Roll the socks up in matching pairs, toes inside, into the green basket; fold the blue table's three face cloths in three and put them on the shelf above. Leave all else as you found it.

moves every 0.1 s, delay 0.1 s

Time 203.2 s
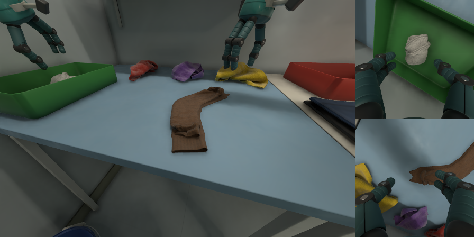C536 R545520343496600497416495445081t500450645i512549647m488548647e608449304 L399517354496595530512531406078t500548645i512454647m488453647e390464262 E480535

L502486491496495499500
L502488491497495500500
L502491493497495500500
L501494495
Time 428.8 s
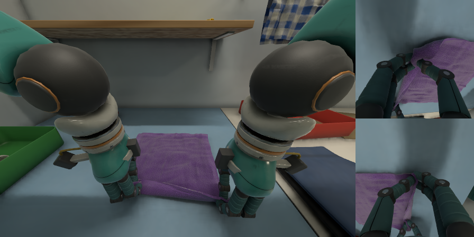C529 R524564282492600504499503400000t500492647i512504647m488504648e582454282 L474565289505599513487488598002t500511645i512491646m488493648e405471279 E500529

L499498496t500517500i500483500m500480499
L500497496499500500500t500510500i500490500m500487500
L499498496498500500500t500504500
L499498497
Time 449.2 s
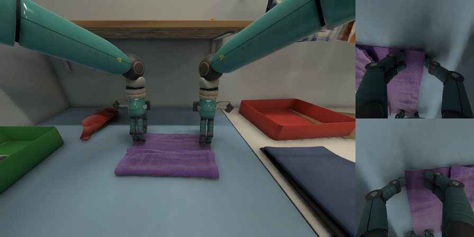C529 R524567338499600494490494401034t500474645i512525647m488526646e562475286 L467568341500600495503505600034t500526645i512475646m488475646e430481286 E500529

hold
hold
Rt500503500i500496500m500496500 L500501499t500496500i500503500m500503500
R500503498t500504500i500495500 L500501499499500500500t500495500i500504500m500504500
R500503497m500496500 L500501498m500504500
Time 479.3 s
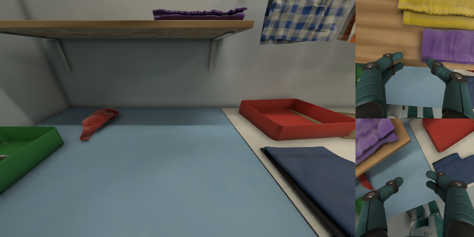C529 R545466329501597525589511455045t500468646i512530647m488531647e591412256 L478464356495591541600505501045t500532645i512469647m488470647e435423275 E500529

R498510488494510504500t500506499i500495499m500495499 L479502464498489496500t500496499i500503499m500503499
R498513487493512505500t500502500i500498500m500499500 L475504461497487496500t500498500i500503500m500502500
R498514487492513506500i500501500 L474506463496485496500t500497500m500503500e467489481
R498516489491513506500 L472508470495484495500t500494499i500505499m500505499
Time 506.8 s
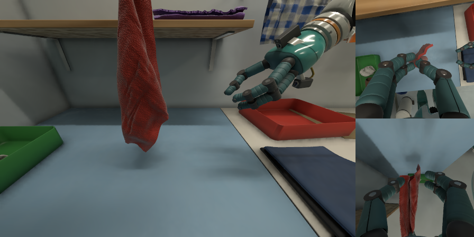C529 R533519314425567503502507400040t500471645i512528646m488528646e617448258 L477470317501591541598507482000t500507646i512493647m488495648e407419263 E500529

hold
hold
hold
hold
hold
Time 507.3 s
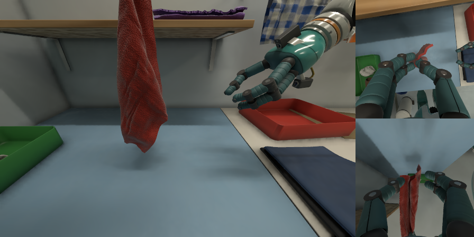C529 R533519314425567503502507400040t500471645i512528646m488528646e617448258 L477470317501591541598507482000t500507646i512493647m488495648e407419263 E500529

hold
R499500500 L500499500500503501500
R498501499500501501500 L499499500500506502500
R496502498500502502500 L499500500499509503500
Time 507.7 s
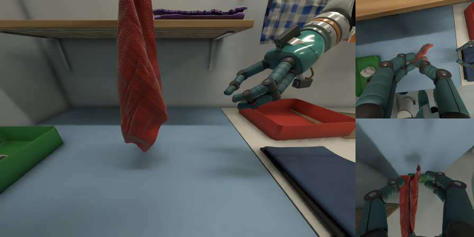C529 R532519313425566503502507400040t500471645i512528646m488528646e617448258 L477470317502591541597508478000t500507646i512493647m488495648e407419263 E500529

R496502497500502503500 L499500500499511503500
R495502498499502503500 L499500500500513503500
R495503498499502503500 L498499500500513504500
R494503497500502503500 L498499500500513504500
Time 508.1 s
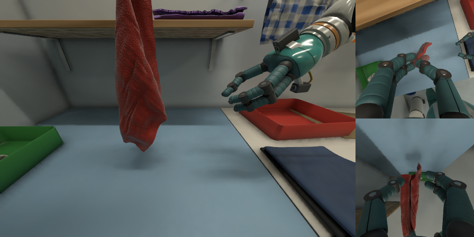C529 R531520313423563505499506400040t500471645i512528646m488528646e618450258 L477470316504592540592512463000t500507646i512493647m488495648e406420263 E500529

R494503497500502504500 L499499500500513503500
R494503497500502504500 L499500500500513503500
R494503497500502503500 L498500501500513503500
R494503498500503503500 L498499501500513503500
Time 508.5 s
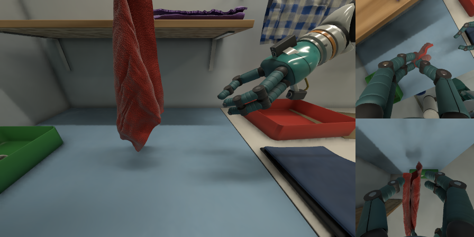C529 R528522311420559507495506400040t500471645i512528646m488528646e619453258 L476469317508592539581517443000t500507646i512493647m488495647e403422263 E500529

R494503498500503503500 L498500500501513503500
R494503497500502503500 L499500500501513502500
R493503497500502504500 L499499500501513502500
R492503497500502504500 L498499500500513503500e496500497
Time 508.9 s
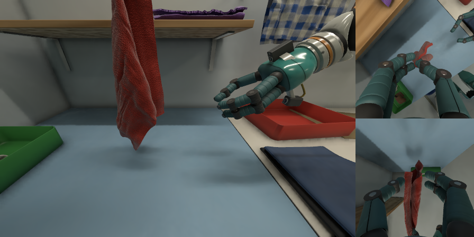C529 R525523310417555510491505401040t500471645i512528646m488528646e620456258 L475469317512592538567520429000t500507646i512493647m488495647e401424263 E500529

R492503497500503504500 L498500500500513503500
R492503497500503504500 L498499501501513502500
R492503497500502503500 L498500501501513501500
R492503498500502503500 L498499501501514501500
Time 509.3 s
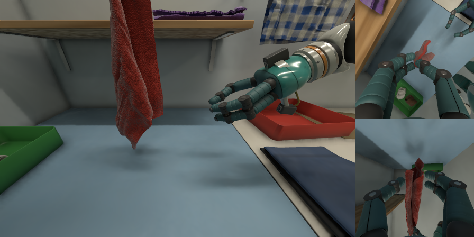C529 R522524309415551513487505401040t500471645i512528646m488528646e620459257 L475469317516592536553523418000t500507646i512493647m488495647e400425262 E500529

R492503498500503504500 L498500501501514501500
R492503497500503504500 L498500500502513501500
R492503497500503503500 L498499500502513500500
R491503498500502503500 L497500500501513500500
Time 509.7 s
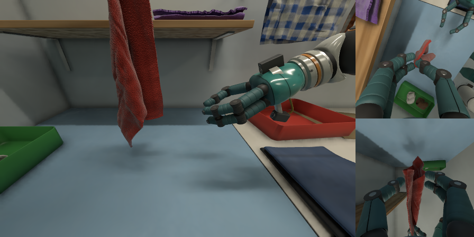C529 R518526308413546517483504402040t500471645i512528646m488528646e621464257 L474469317523591534533525409000t500507646i512493647m488495647e396428261 E500529

R491503498500502504500 L497500501501513500500
R492503498500502504500 L498500502501512500500
R493502498500502503500 L499500501501511500500
R494501498500502502500 L499499500501508500500
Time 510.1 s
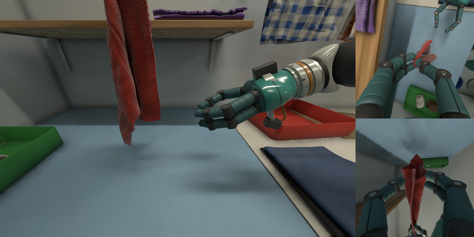C529 R514527308411542520480503402040t500471645i512528646m488528646e621469258 L473469317529591530516527405000t500507646i512493647m488495647e394431261 E500529

R496501499 L498500500501506499500
R498501499501501501500 L499500500
hold
R500500500500500500500
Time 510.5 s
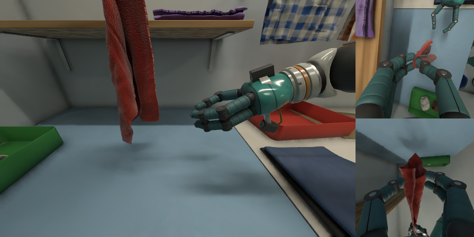C529 R513527307411540522478503403040t500471645i512528646m488528646e621471258 L473469317531590529511527404000t500507646i512493647m488495647e393432261 E500529

hold
hold
hold
hold
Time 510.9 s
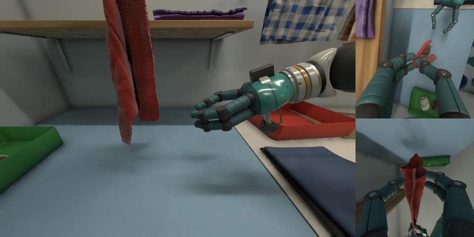C529 R513527307411541521478503402040t500471645i512528646m488528646e621471258 L473469317531590529511527404000t500507646i512493647m488495647e393432261 E500529

hold
hold
hold
hold
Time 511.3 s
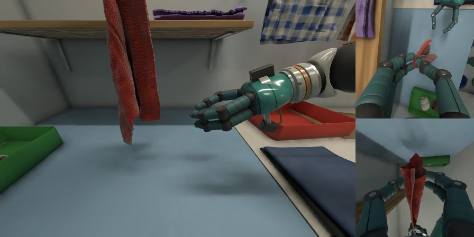C529 R513527307411540521478503402040t500471645i512528646m488528646e621471258 L473469317531590529511527404000t500507646i512493647m488495647e393432261 E500529

hold
hold
hold
hold
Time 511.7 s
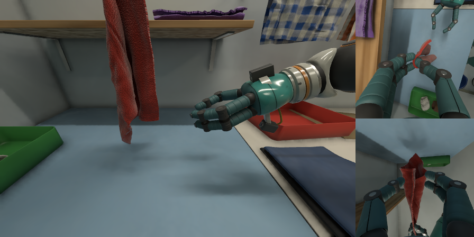C529 R513527307411540521478503402040t500471645i512528646m488528646e621471258 L473469317531590529511527404000t500507646i512493647m488495647e393432261 E500529

hold
hold
hold
hold
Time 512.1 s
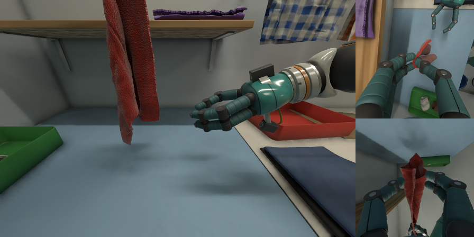C529 R513527307411540521478503402040t500471645i512528646m488528646e621471258 L473469317531590529511527404000t500507646i512493647m488495647e393432261 E500529

hold
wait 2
R497500503500498501500t500504500i500496500m500496500
R492500506500496503500t500503500i500498500m500498500
R486500509501494504500t500503500i500497500m500498500
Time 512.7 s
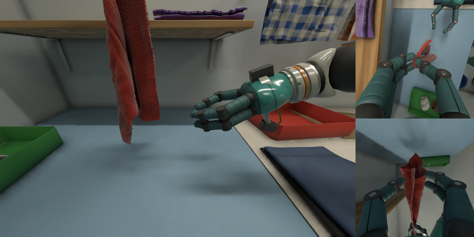C529 R512527308411540520479503402039t500472645i512528646m488527646e620472258 L473469317531590529511527404000t500507646i512493647m488495647e393431261 E500529

R483500512501493505500t500502500m500499500
R480500512501493505500t500505498i500496499m500496499
R479500510500493504500t500501500i500499500m500499500
R478499508500495503500t500499500m500499500
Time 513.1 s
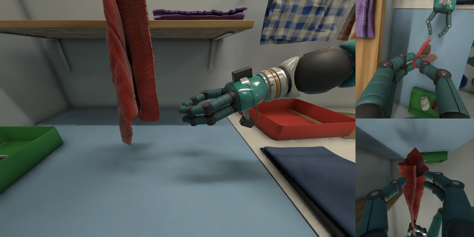C529 R504527313406533510490503401030t500477645i512524646m488524646e612480265 L473469317531590529511527404000t500507646i512493647m488495647e393432261 E500529

R477500506t500498501
R477502504
R478505502500500500500
R479506501
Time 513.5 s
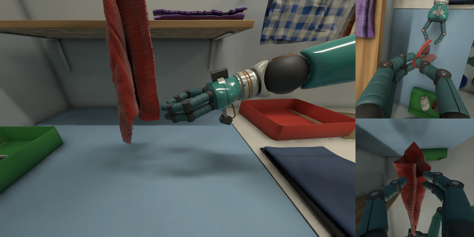C529 R495527315405531507493503400032t500475645i512524646m488524646e607482269 L473469317531590529511527404000t500507646i512493647m488495647e393431261 E500529

R482507501
R487506501
R491504500
hold
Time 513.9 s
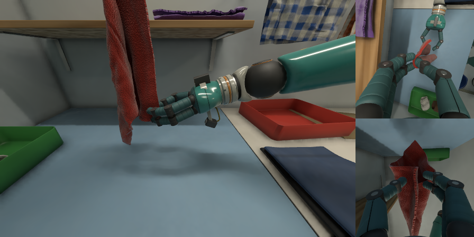C529 R488530315405531507494503400032t500475645i512524646m488524646e601485273 L473469317531590529511527404000t500507646i512493647m488495647e393432261 E500529

R499501500
hold
hold
Rt500504500i500497500m500497500
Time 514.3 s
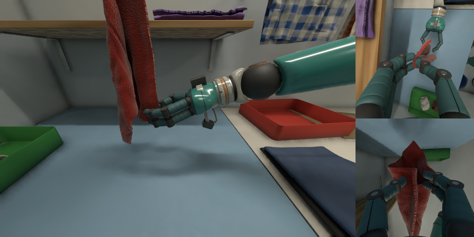C529 R486530315405531507493503400032t500475645i512524646m488524646e600485273 L473469317531590529511527404000t500507646i512493647m488495647e393432261 E500529

Rt500505500i500496500m500496500
Rt500505500i500496500
Rt500505500i500496500m500496500
Rt500505500i500496500m500496500
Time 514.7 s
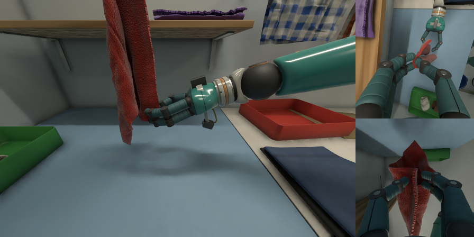C529 R486530315405531507493503400023t500480645i512520646m488520646e600485273 L473469317531590529511527404000t500507646i512493647m488495647e393432261 E500529

Rt500505500i500496500
Rt500505500i500496500m500496500
Rt500505500i500496500m500496500
Rt500505500i500496500
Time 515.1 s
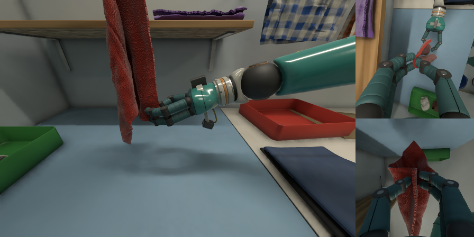C529 R486530315405531507493503400012t500486645i512516646m488516646e600485273 L473469317531590529511527404000t500507646i512493647m488495647e393432261 E500529

Rt500505500i500496500m500496500
Rt500505500i500496500m500496500
Rt500505500i500496500m500496500
Rt500505500i500496500m500496500
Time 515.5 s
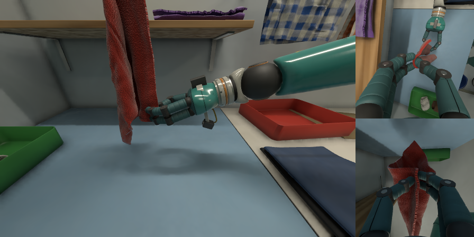C529 R486530315405531507493503400001t500493646i512511646m488511646e600485273 L473469317531590529511527404000t500507646i512493647m488495647e393432261 E500529

Rt500505500i500495500m500496500
Rt500505500i500495500m500496500
Ri500494499m500495500
Rt500502499i500492499m500494500
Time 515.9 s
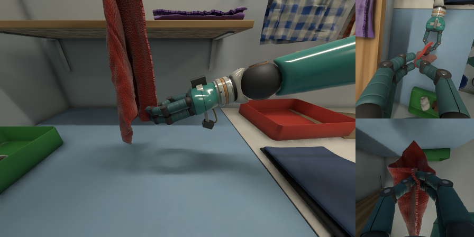C529 R486530315405531507493503400000t500494647i512510648m488510648e600485273 L473469317531590529511527404000t500507646i512493647m488495647e393432261 E500529

Rm500493499
Ri500497499m500492499
Rt500508497i500495498m500496498
Rt500512495i500493496m500494496
Rt500514494i500490496m500492496
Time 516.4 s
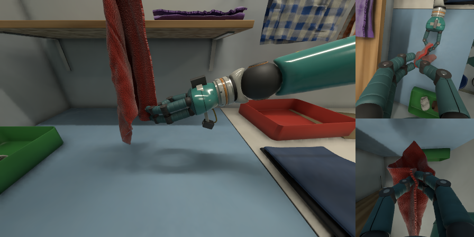C529 R486530315405531507493503400000t500493647i512508648m488507648e600485273 L473469317531590529511527404000t500507646i512493647m488495647e393432261 E500529

hold
hold
hold
hold
